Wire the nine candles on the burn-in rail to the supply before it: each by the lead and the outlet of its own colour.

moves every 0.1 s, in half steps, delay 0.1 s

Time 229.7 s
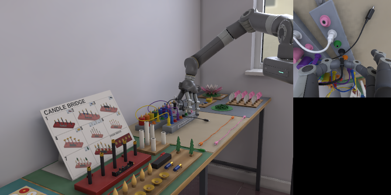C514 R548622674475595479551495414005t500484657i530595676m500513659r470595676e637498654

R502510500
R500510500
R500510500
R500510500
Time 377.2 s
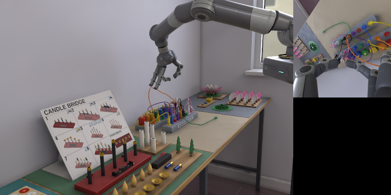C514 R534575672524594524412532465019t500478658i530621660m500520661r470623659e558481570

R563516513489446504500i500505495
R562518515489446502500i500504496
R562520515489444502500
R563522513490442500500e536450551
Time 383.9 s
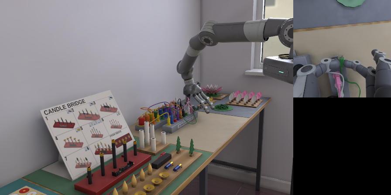C514 R573631702528596498567479429007t500482657i530596676m500513660r470596676e576512622

R500522498510496490500
R502522500510498491500
R500518500507498493500
hold
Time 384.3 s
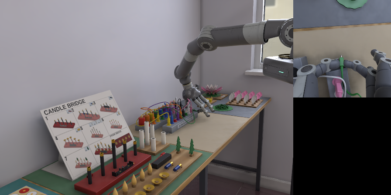C514 R574636702534594505568479429007t500482657i530594676m500513660r470595676e573518619

hold
R500500500
hold
hold
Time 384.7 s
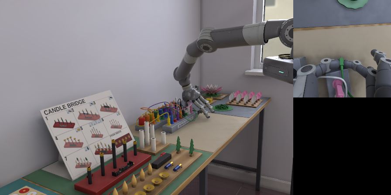C514 R574637702536593507568479429007t500482657i530594676m500513660r470595676e573519618

hold
hold
hold
hold
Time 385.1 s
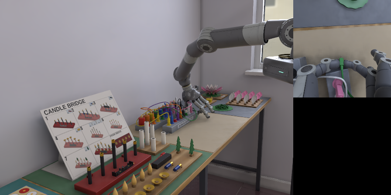C514 R574637702536593507568479429007t500482657i530594676m500513660r470595676e573519618

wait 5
Rt500506497i500503499m500490495r500502499
R500498500t500512493i500506498m500481488r500506497
R504484503t500519489i500505498m500472480r500505498
R505466505498502502500t500519488i500501500m500471479r500501499e505466507
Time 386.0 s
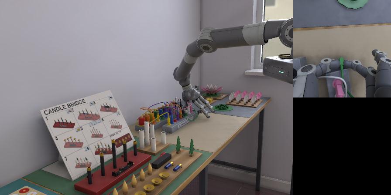C514 R574637702536593507568479429006t500483657i530598675m500512659r470598675e573519618

R505436505494508511500t500519488i500497501m500470479r500498501
R504414503488514520500t500519488r500496502
R504398503485516526500i500497501
R500390500483516530500i500498501r500498501
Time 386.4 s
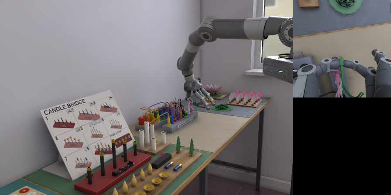C514 R574622703526597499565482426005t500483657i530596675m500512659r470597675e575506620

R490392488482516533500
R476404474481518537500
R454432450481518537500
R433464430481518537500
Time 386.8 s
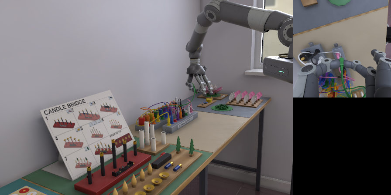C514 R570600699499599486558489419005t500483657i530595676m500512659r470595676e584483624

R424496422483516538500e525456498
R429522427486514534500e521476506
R451556451490508521500
R474584475
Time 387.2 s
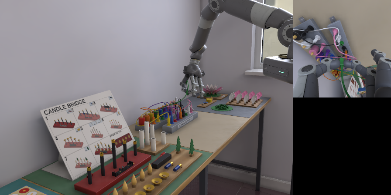C514 R554601683472594478551495414005t500483657i530595676m500512659r470595676e589473624

R490590490
R498574498
R502552498
R502534498
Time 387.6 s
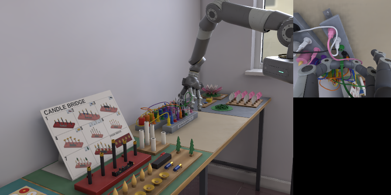C514 R552619681471593476551494414005t500483657i530595676m500512659r470595676e586484627

R500516500
hold
hold
hold
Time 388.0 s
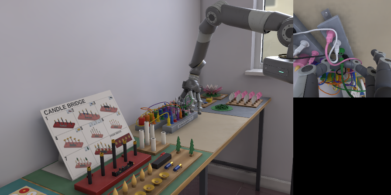C514 R552622681471593477551494414005t500483657i530595676m500512659r470595676e586488629

hold
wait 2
R500502500500500502500
R502506500499500504500
R504510501499500506500
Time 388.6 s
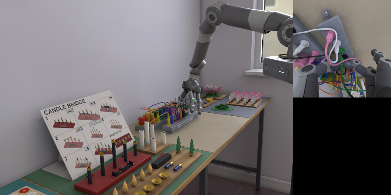C514 R552622681470593477551495414005t500483657i530595676m500512659r470595676e586488629

R502510500
R500510500
R500510500
R500512500
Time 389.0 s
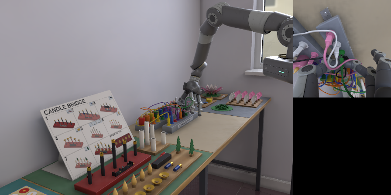C514 R553624681468592476551495414005t500483657i530595676m500512659r470595676e588489630

R500510500
R500510500
R500512500
R500516500
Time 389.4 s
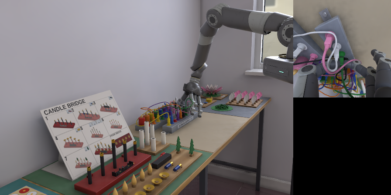C514 R553626681468592476551496414005t500484657i530595676m500512659r470595676e588491631

R500518500
R500518500
R500518500
R500520498
